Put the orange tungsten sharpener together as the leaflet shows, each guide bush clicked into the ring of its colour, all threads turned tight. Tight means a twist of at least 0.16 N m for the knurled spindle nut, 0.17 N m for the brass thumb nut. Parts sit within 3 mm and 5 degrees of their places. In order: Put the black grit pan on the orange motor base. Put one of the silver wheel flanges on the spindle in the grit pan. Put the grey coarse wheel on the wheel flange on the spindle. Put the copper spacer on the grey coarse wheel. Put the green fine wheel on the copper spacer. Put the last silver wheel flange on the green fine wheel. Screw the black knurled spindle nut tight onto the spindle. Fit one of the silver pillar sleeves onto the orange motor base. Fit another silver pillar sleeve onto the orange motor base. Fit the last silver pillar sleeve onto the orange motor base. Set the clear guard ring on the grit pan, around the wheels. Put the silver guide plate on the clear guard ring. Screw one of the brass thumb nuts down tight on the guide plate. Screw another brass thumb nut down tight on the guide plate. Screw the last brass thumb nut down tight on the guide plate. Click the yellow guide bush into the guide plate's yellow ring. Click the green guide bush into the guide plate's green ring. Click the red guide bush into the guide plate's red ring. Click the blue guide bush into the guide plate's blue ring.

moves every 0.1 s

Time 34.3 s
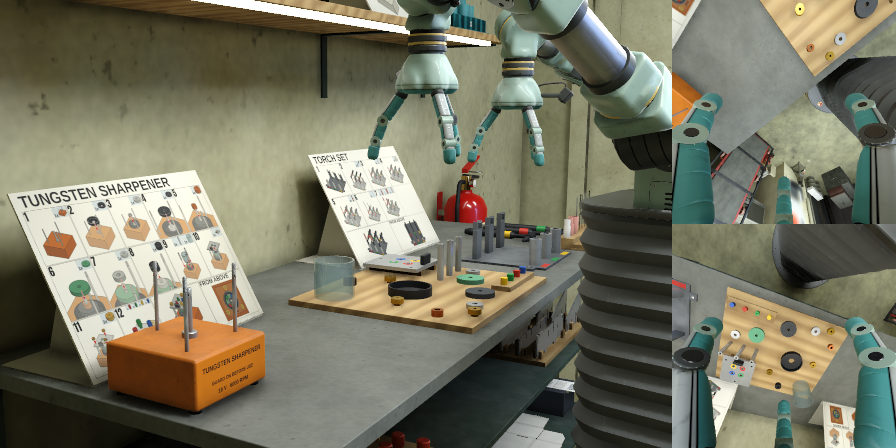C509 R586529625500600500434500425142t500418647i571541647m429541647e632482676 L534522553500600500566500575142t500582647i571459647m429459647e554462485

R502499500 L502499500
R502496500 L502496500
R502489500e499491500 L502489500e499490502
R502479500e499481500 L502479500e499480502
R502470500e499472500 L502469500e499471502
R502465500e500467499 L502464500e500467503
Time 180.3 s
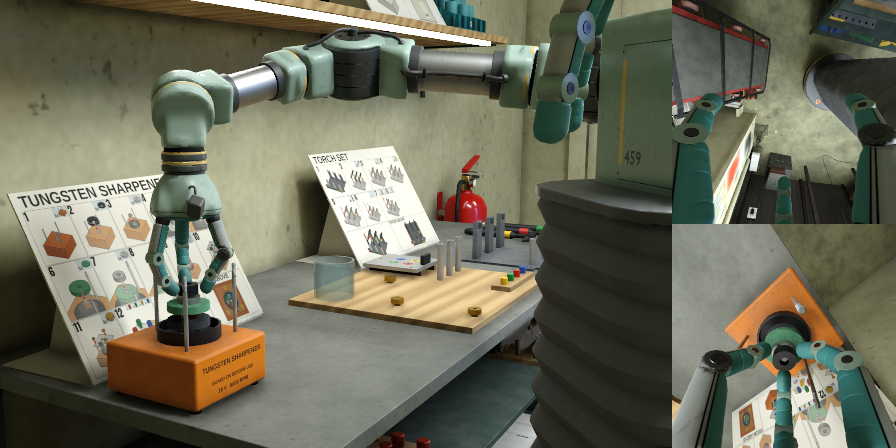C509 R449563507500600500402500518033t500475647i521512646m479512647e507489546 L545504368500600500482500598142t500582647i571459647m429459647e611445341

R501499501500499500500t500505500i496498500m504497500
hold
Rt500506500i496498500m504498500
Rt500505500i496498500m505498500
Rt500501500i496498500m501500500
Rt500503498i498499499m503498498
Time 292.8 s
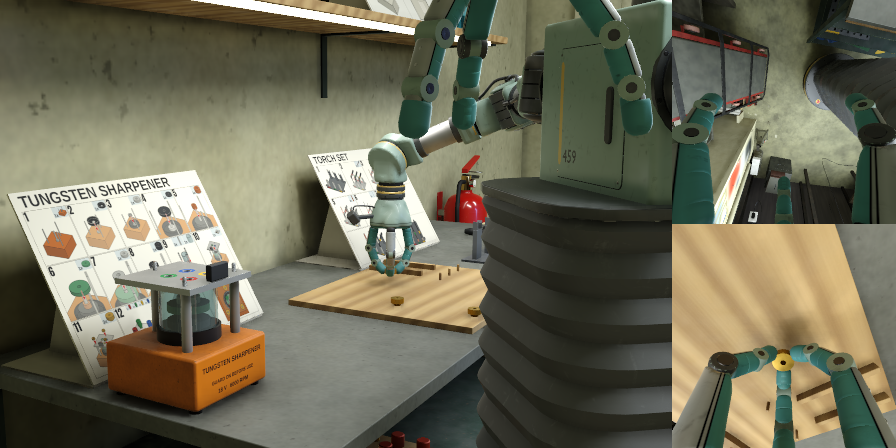C509 R527589651500600500505500600019t500483645i515508645m484509645e587503625 L528504379500600500484500599142t500582647i571459647m429459647e593445351

hold
hold
hold
R497492493500499500500
R492485485500497500500
R481480470500493500500m513492493
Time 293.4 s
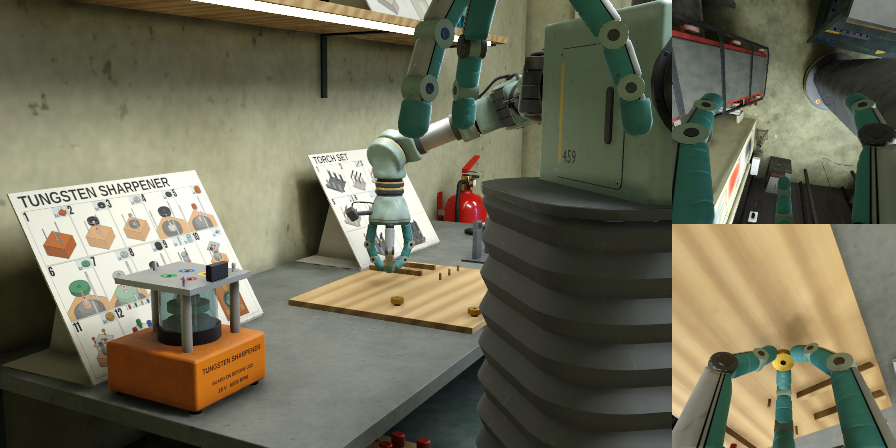C509 R526587650500600500504500600019t500483645i515508645m484509645e587503625 L528504379500600500484500599142t500582647i571459647m429459647e593445351

R473479457500489500500
R465479446500487500500e481497501
R462480441500486500500e476498501
R461479440500486500500e470500500
R461480439500485500500
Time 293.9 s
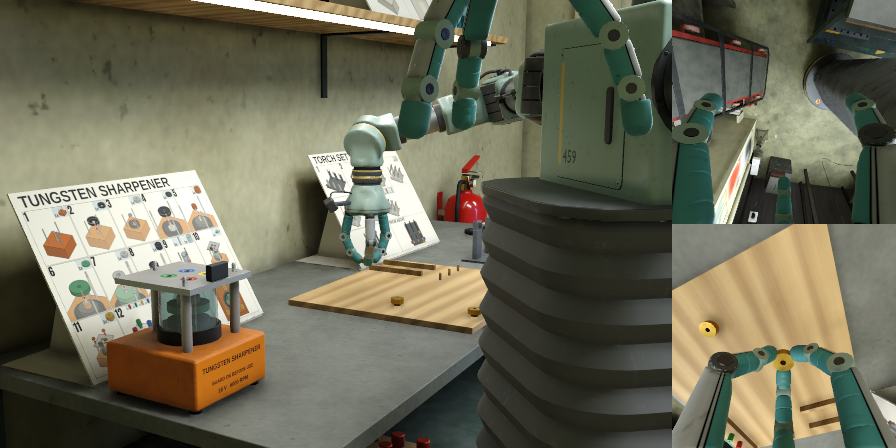C509 R513579630500600500487500599019t500483645i515508645m484509645e580501625 L528504379500600500483500599142t500582647i571459647m429459647e593445351

R462479439500485500500
R462479439500485500500
R462479440499485500500
R461479440499485500500
R461480440499485500500
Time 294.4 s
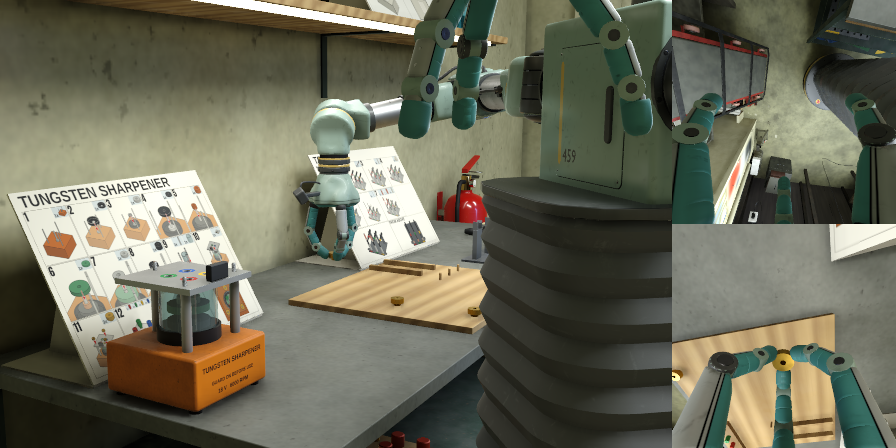C509 R498572608500600500468500595019t500483645i515508645m484509645e564499623 L528504379500600500484500599142t500582647i571459647m429459647e593445351

R462480439500486500500
R462480440500486500500
R462479439500485500500
R462479440499485500500
R461479439499485501500e442487469
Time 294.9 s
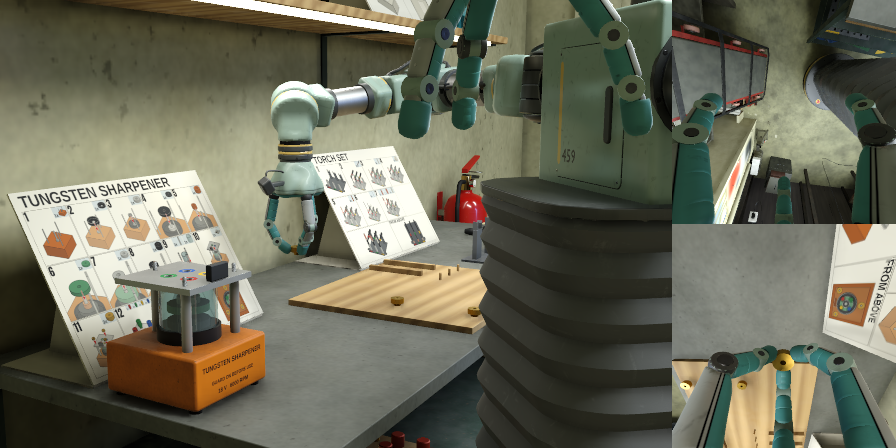C509 R480564581501600500448500585019t500483645i515508645m484509645e541497616 L528504379500600500484500599142t500582647i571459647m429459647e593445351

R461480440499486501500e443487466
R461480440500485501500
R462479440500485500500
R462479440500485500500
R462479440500485500500
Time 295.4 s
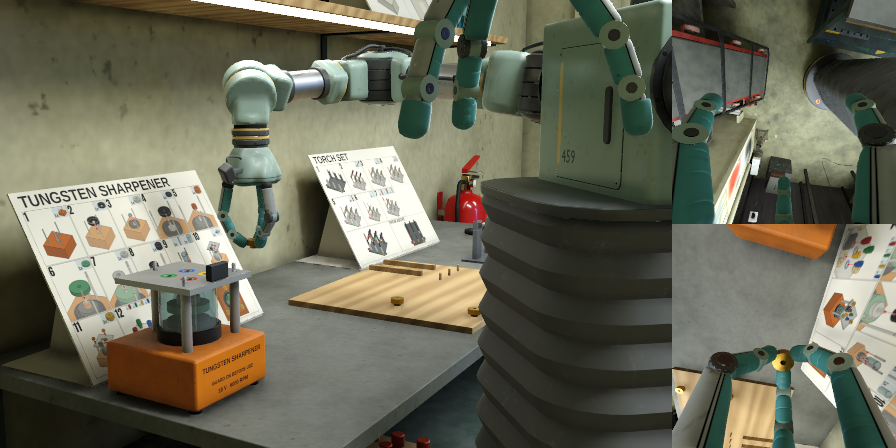C509 R464556557501600500431500572019t500483645i515508645m484509645e519491601 L528504379500600500484500599142t500582647i571459647m429459647e593445351

R462480440500485501500
R462480440500485501500
R462480440500486501500
R462479441500486501500
R462480442500486501500t500510495i488494494m513491492
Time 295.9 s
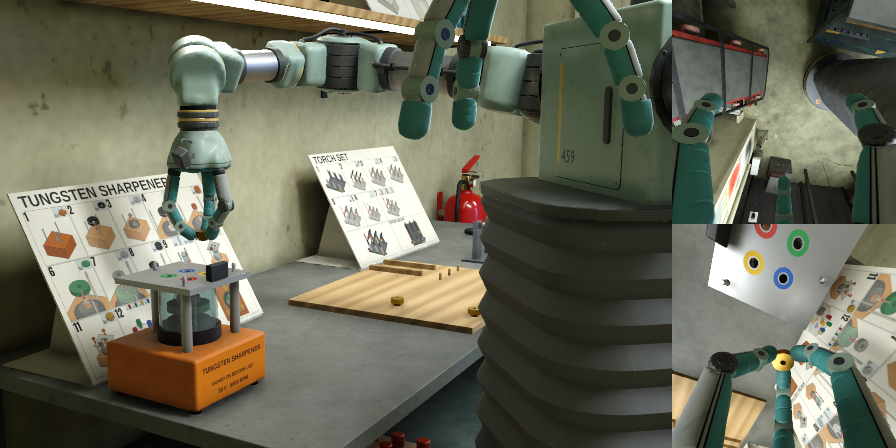C509 R448549533500600500418500557019t500483645i515508645m484508645e501486579 L528504379500600500483500599142t500582647i571459647m429459647e593445351

R466484447500486501500
R471491455500488500500
R481502468499491500500
R489512481
R496513493
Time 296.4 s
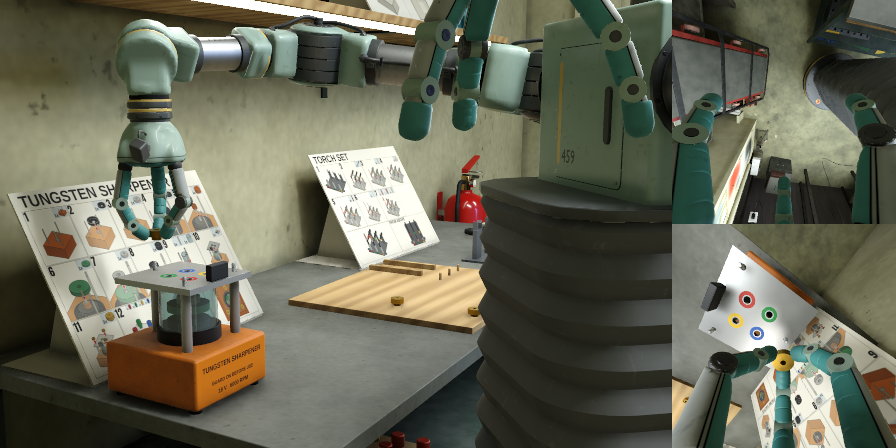C509 R437547515501600500410501543018t500483645i514508645m484508645e493485558 L528504379500600500484500599142t500582647i571459647m429459647e593445351

R499508499500500501500
hold
hold
hold
hold
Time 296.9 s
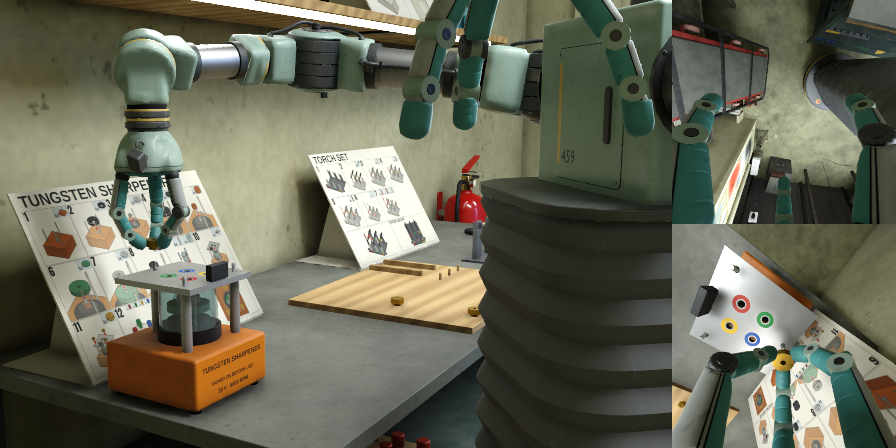C509 R436549514500600500410500543018t500483645i514508645m484508645e492486557 L528504379500600500484500599142t500582647i571459647m429459647e594445351

hold
hold
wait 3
R502498502
R502498503
Ri489492494m514493492
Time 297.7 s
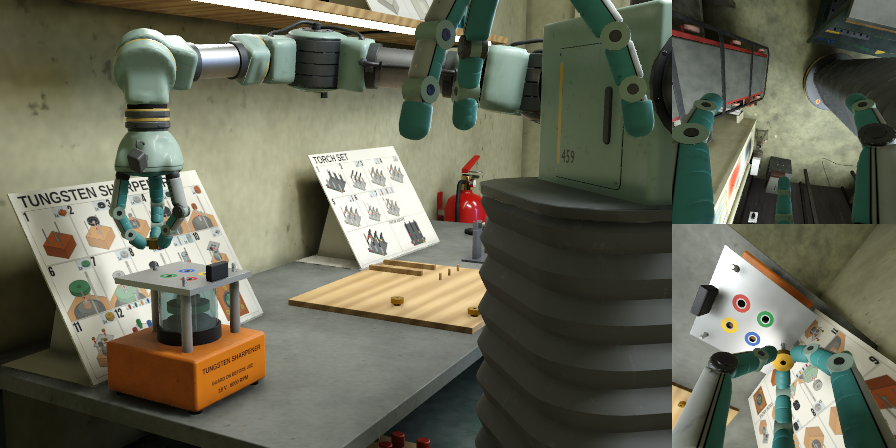C509 R436549515500600500410500543018t500483645i514508645m484508645e492486558 L528504379500600500484500599142t500582647i571459647m429459647e593445351

hold
hold
R502504501
R502509501
R502510501i487494494m512491493
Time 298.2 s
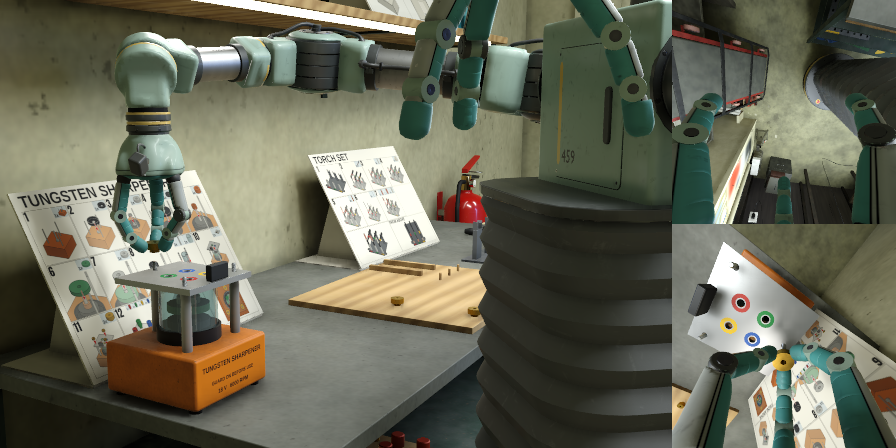C509 R436551515500600500410500543018t500483645i515507646m485509645e493487558 L528504379500600500484500599142t500582647i571459647m429459647e593445351

R501507502
hold
R501501501
hold
hold
hold
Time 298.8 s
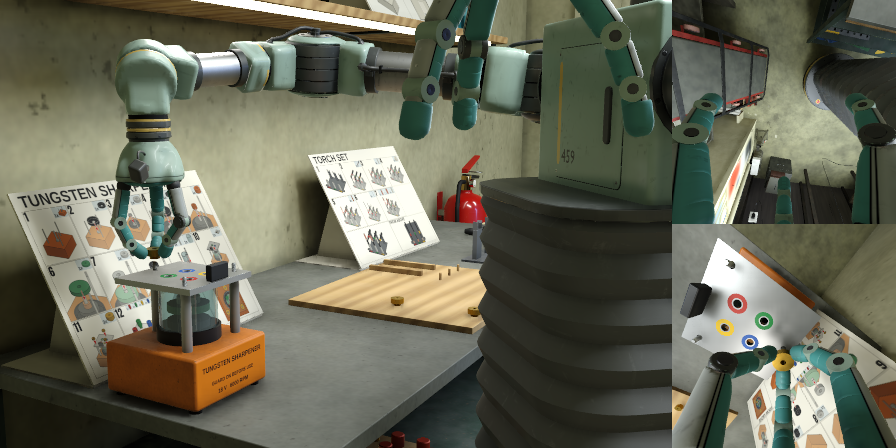C509 R436552515500600500410500543018t500483645i515508646m484508645e492488558 L528504379500600500484500599142t500582647i571459647m429459647e593445351

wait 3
R502499501
R502500500
R501502500
R501504501
R501505501
R502505501
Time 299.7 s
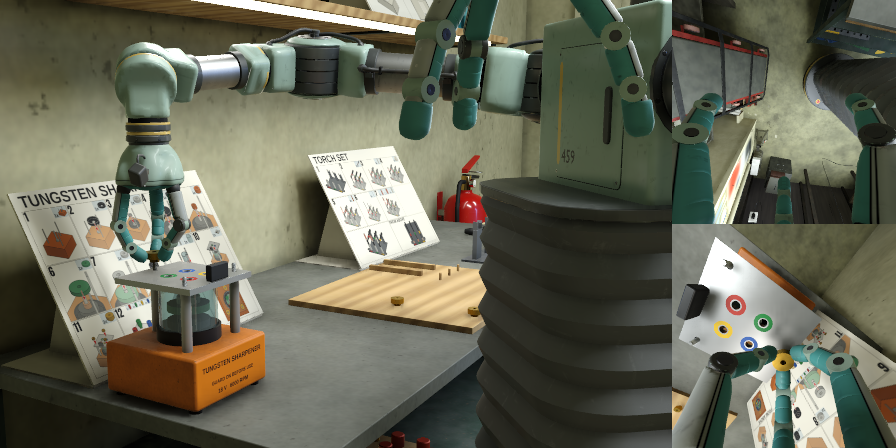C509 R436553515500600500410500543018t500483645i515508646m484508645e492489558 L528504379500600500484500599142t500582647i571459647m429459647e593445351

hold
hold
R501499501
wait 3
R501500501
R501501501500504500500
R501502501500523500500
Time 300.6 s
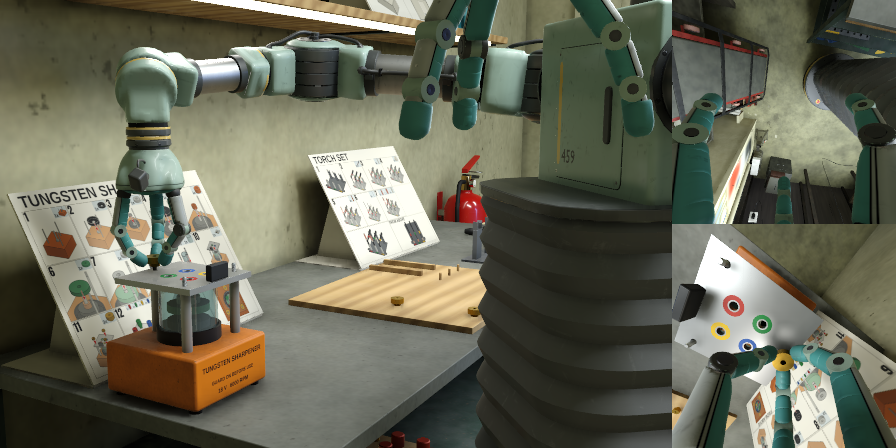C509 R436555515500600500410500544018t500483645i515508646m484508645e492490558 L528504379500600500484500599142t500582647i571459647m429459647e593445351

R501501501500545500500
R502499502500563500500
R502499502500571500500
R502499502500573500500
R502499502500573500500
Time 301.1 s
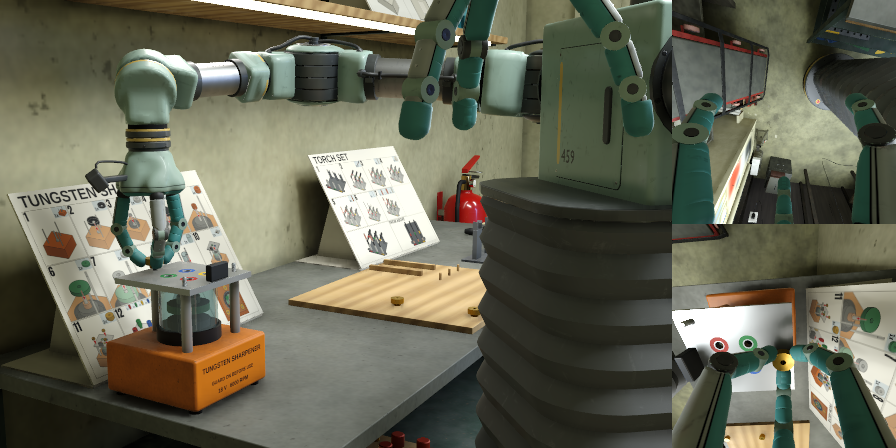C509 R436555515500600500458500591019t500483645i515508646m484508645e492492558 L528504379500600500484500599142t500582647i571459647m429459647e593445351

R502499502500573500500e499511498
R503499502500573500500
R503499502500574500500
R503499502500574500500
R503499501500574500500
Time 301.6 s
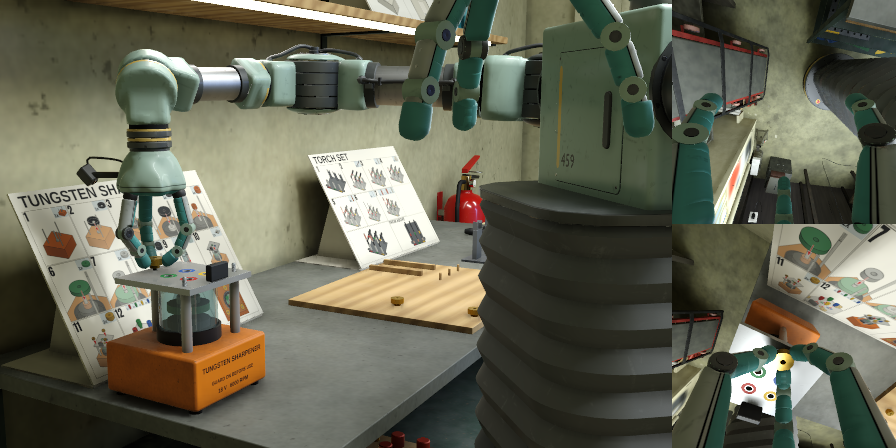C509 R436556515500600500564500577019t500482645i515508646m485508645e492495559 L528504379500600500483500599142t500582647i571459647m429459647e594446352

R503499501500574500500e499513496 Le496499500
R503499501500573500500t500512494
R503499501500574500500
R502499501500573500500
R502499500500574500500
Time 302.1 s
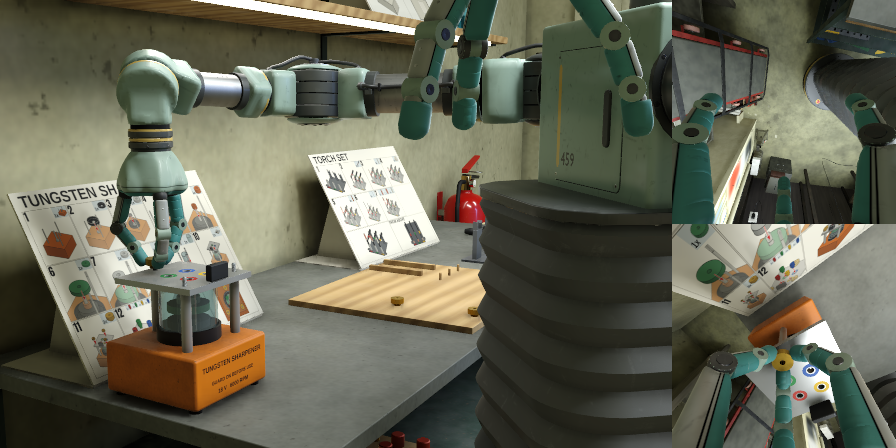C509 R436556515500600500599500485018t500482645i515507646m484508645e492500560 L528504379500600500484500599142t500582647i571459647m429459647e594446351

R502499500500573500500
R502499500500574500500
R502499500500573500500e499516492
R502499500500574500500e499512493
R502499500500574500500
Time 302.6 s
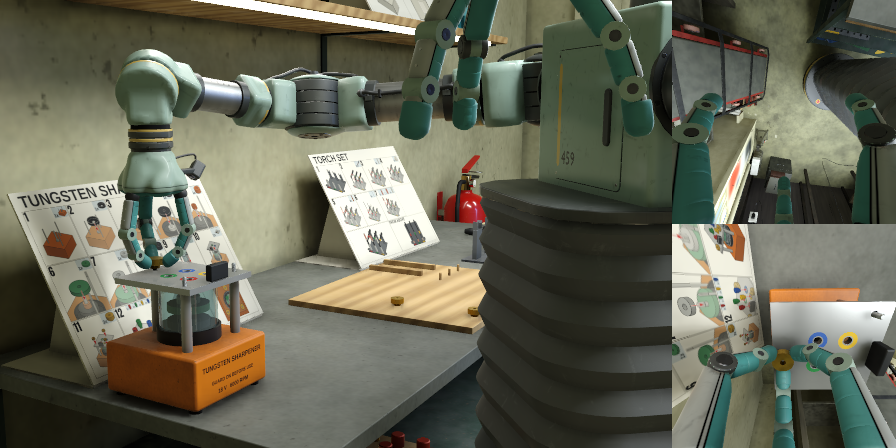C509 R437556515500600500538500408018t500483645i514508646m484508645e492505558 L528504379500600500484500599142t500582647i571459647m429459647e593445351

R501499500500574500500e499501495
R501499500500573500500
R501499500500573500500e499500495
R501499501500573500500
R501499501500570500500
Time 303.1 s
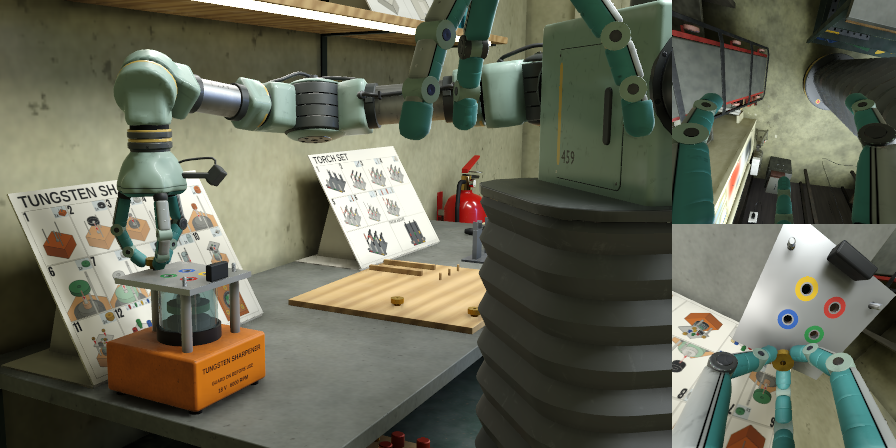C509 R436556515500600500441500420018t500483645i514508646m484508645e492506558 L528504379500600500483500599142t500582647i571459647m429459647e593445351

R501499501500551500500
hold
R502499501500510500500
hold
hold
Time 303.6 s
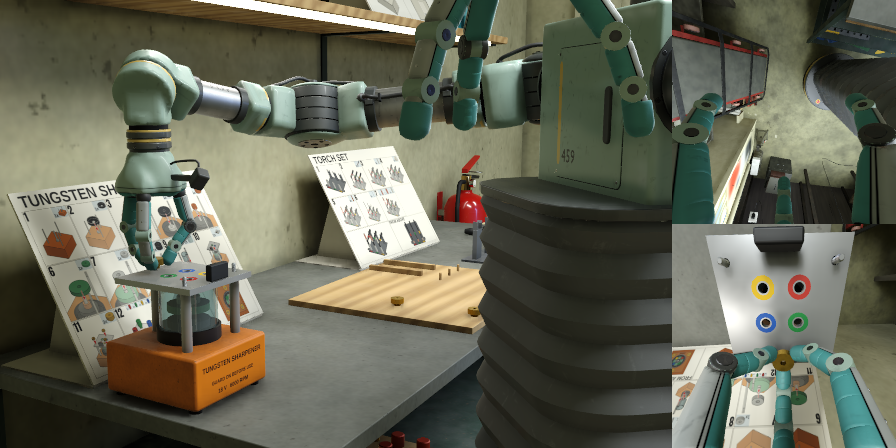C509 R436556515500600500412500453018t500483645i514508646m484509645e492507557 L528504379500600500484500599142t500582647i571459647m429459647e593445351

hold
Rt500505498i494497497m506495497
Rt500499500i499500500m501500500
Rt500498500i501501500m499501500
R501499501t500497500i502501500m498501500
hold
Rt500499500
R501499501500488501500
R501499501500467501500i503501500
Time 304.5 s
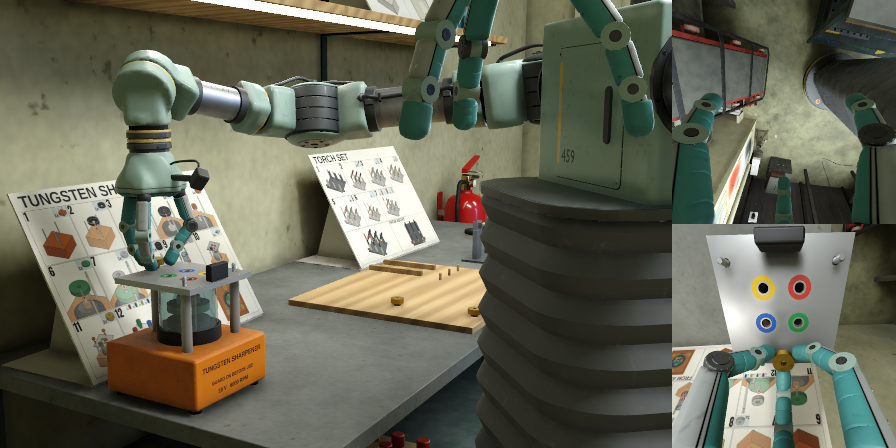C509 R436556515501600500412501452024t500480645i517510646m481510646e492507557 L528504379500600500484500599142t500582647i571459647m429459647e593445351

R501498501500447500500t500498501i503502500m499501500
R501498501500435500500
R501498501499431500500t500498501m499501501
R502499501499430500500t500498501m499501501
R501498502499430500500
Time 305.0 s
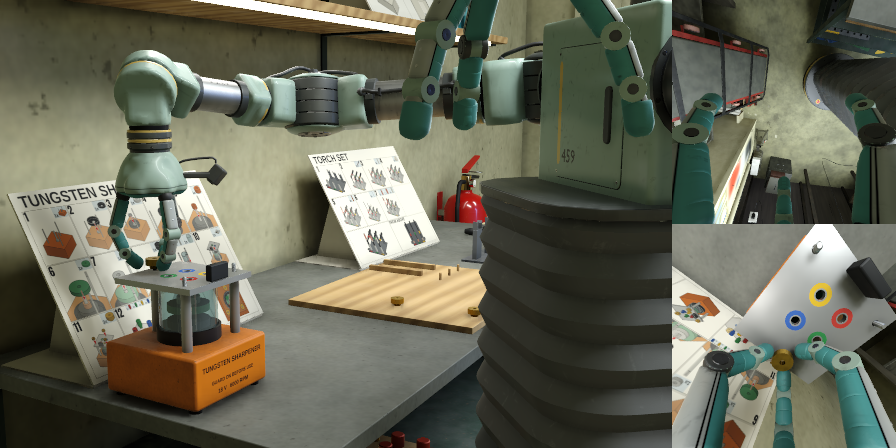C509 R436556514500600500477500403029t500478646i520512646m480511646e492503558 L528504379500600500484500599142t500582647i571459647m429459647e593445351

R502498502500430500500i501500500
R501498502500430500500
R501498501500430500500
R501498501500430500500
R501498501500430500500
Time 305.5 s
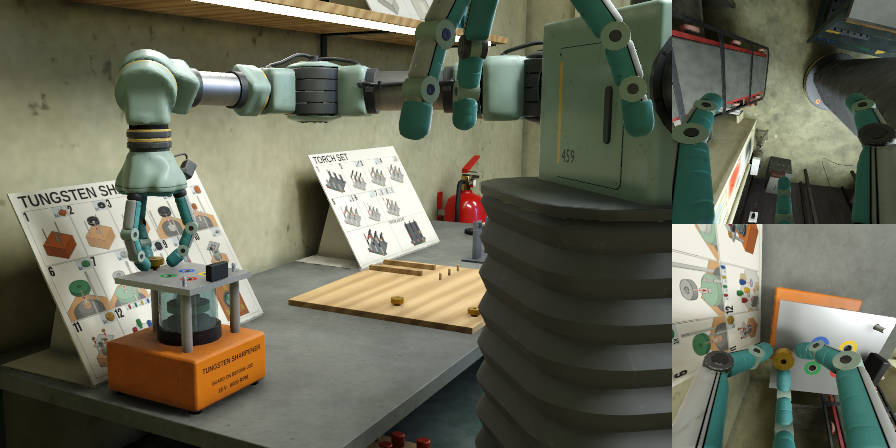C509 R436556515500600500568500427031t500477647i520512646m480512647e492498559 L528504379500600500484500599142t500582647i571459647m429459647e593445351

R502499501500430500500
R502499501500429500500
R502499501500429500500
R501498501499429500500
R501498501499430500500
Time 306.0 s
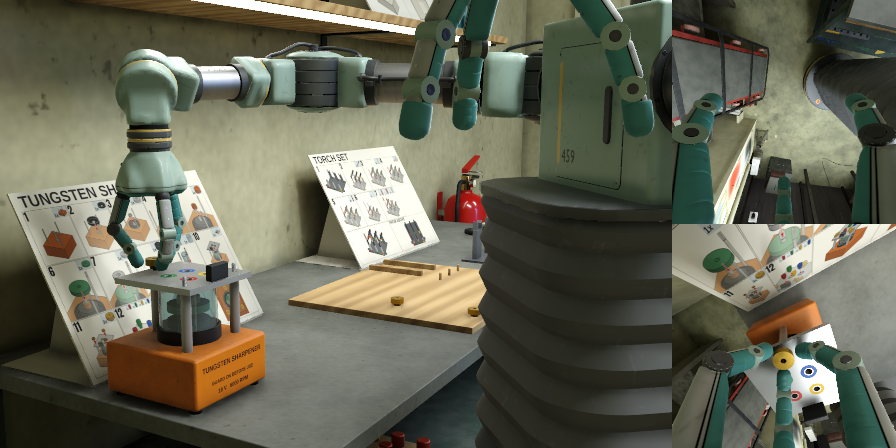C509 R436556515500600501599499517031t500477647i520512646m480512647e492494558 L528504379500600500484500599142t500582647i571459647m429459647e593445351

R501498501499430500500
R501498501500430500500
R502499501500430500500
R501498501500430500500e500497496
R502498501499430500500
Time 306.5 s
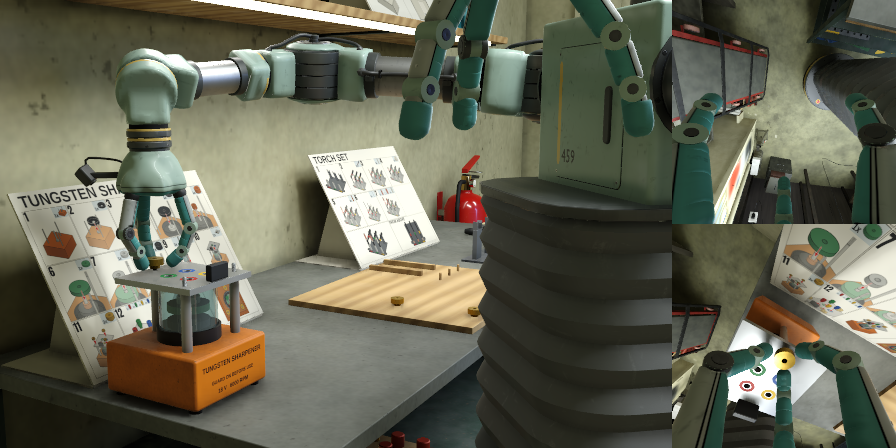C509 R436555515500600500541500591031t500477647i520512646m480512647e492490558 L528504379500600500484500599142t500582647i571459647m429459647e593445351

R501499502499429500500
R502499502500429500500
R501498502500429500500
R501498501500430500500
R501498501500430500500
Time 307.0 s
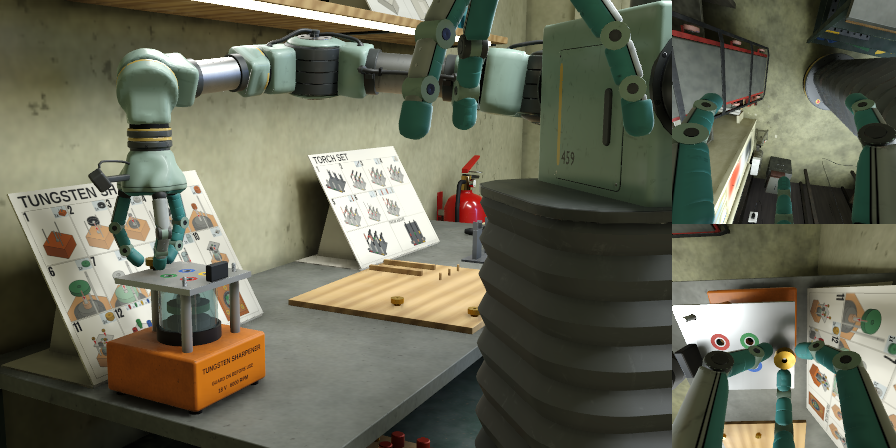C509 R436555515500600500454500589031t500477647i520512646m480512647e492488558 L528504379500600500484500599142t500582647i571459647m429459647e593446351

R501499501499430500500
R502498501499441500500
R502499501500462500500
hold
hold
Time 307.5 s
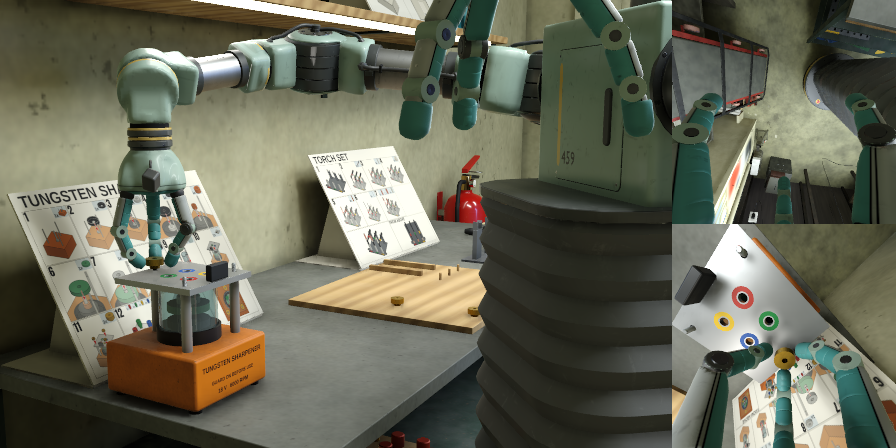C509 R436555515500600500404500528031t500477647i520512646m480512647e492486558 L528504379500600500484500599142t500582647i571459647m429459647e593446351

Rt500505500i496498500m504498500
hold
Rt500505500m504498500
Rt500505500i496498500m504497500
Rt500501500i499500500m501499500
Rt500504497i495497497m505497497
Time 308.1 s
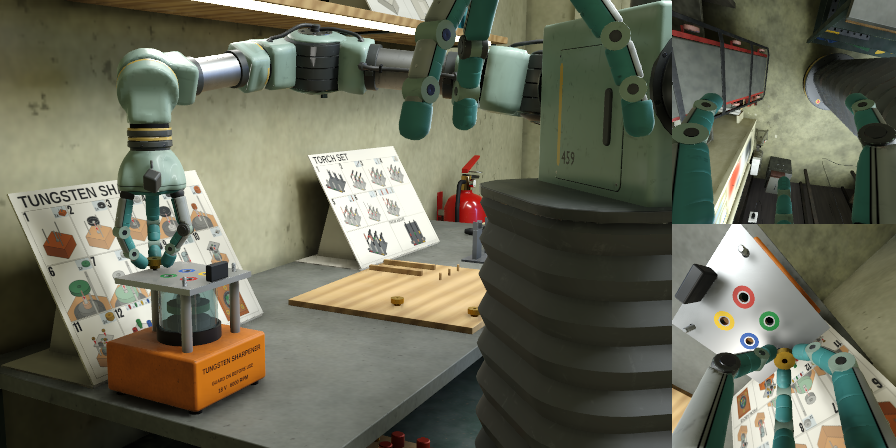C509 R436555515500600500404500527021t500482647i517510647m484509647e492486558 L528504379500600500483500599142t500582647i571459647m429459647e593446351

Rt500507496i490494495m510495495
Rt500509496i488493494m512493494
R501498501500512500500t500509496
R502498501500534500500m511494494
R502498501500555500500
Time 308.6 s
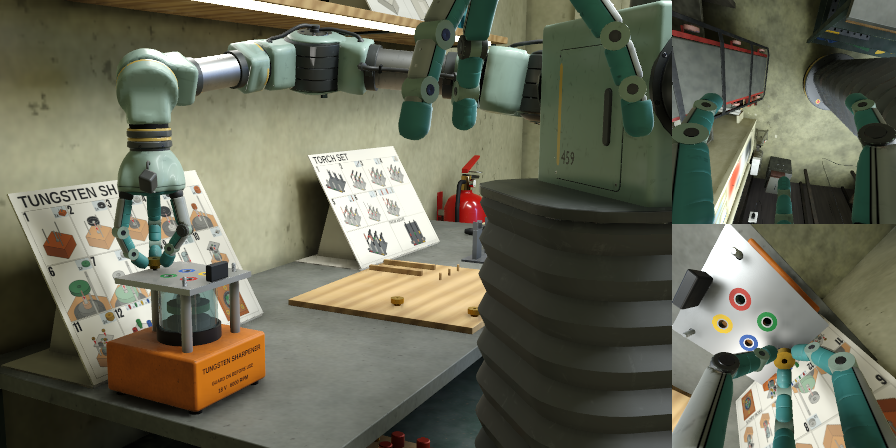C509 R436555515500600501407500538019t500483646i516509646m485509646e492487557 L528504379500600500483500599142t500582647i571459647m429459647e593446351

R502498501500568500500m511493494
R501498501500572500500t500509496i487494494
R501498501500574501500t500510495i486494493m512491493
R501498501500574501500t500512495i484493492m513490492e499512500
R502498501500574501500
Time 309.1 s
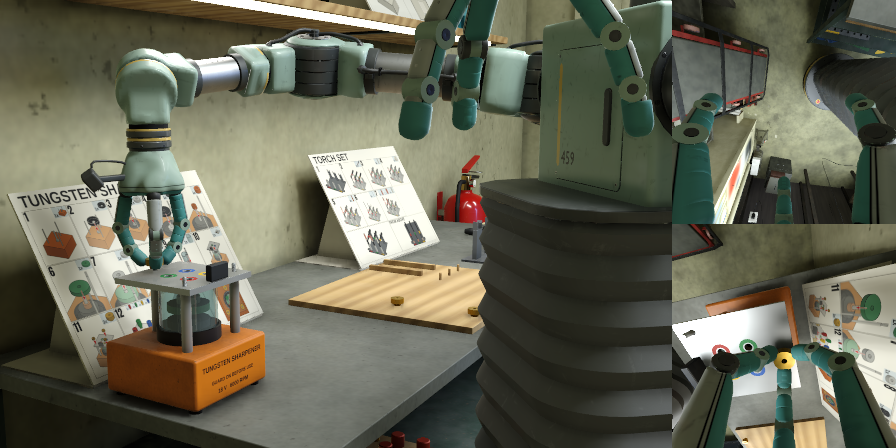C509 R436555515500600500480500598019t500483646i516509646m485509646e492489558 L528504379500600500484500599142t500582647i571459647m429459647e594446351

R502498501500574500500m514491492
R502499501500574500500t500512494
R502498501500573500500
R502498501500573500500
R502498502500573500500
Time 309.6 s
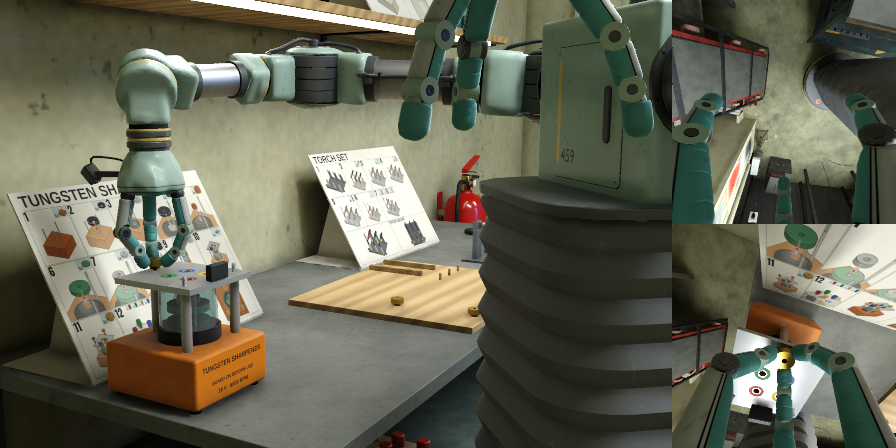C509 R436555515500600500574500568019t500483646i516509646m485509646e492493559 L528504379500600500483500599142t500582647i571459647m429459647e593445351

R502498501500574500500
R502498501500574500500
R502498501500574500500
R502498501500573500500
R502498501500573500500
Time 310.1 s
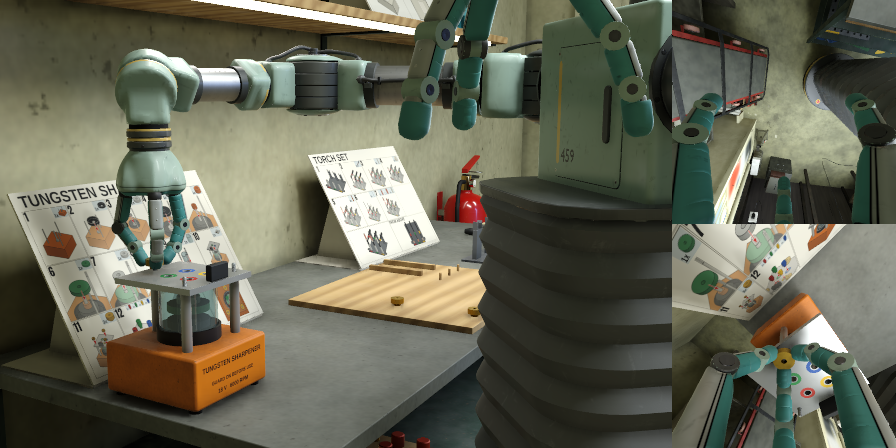C509 R436555515500600500596500472018t500483646i516509646m485509646e492496559 L528504379500600500484500599142t500582647i571459647m429459647e593445351

R502498501500573500500
R502498501500574500500
R502498501500574500500
R502498501500574500500
R502498501500573500500e498515493
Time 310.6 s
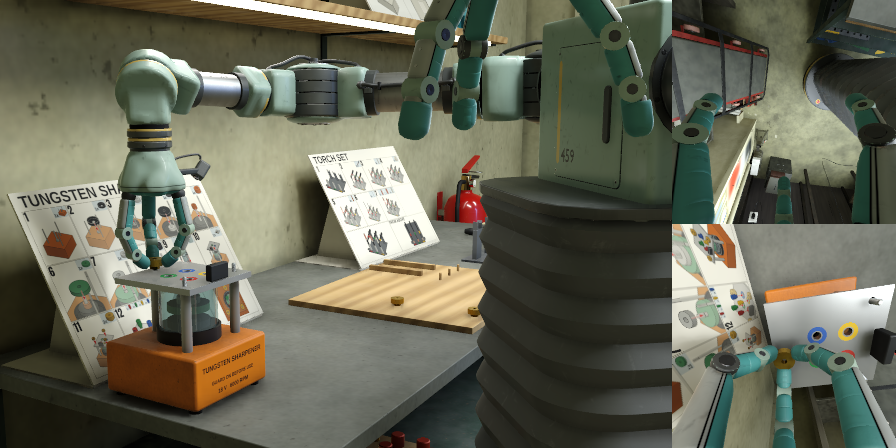C509 R436556515500600500525500403018t500484646i516509646m485509646e492500559 L528504379500600500484500599142t500582647i571459647m429459647e594445351

R502498500500573500500
R502498500500573500500
R502498501500574500500
R502498501500574500500
R502498501500574500500
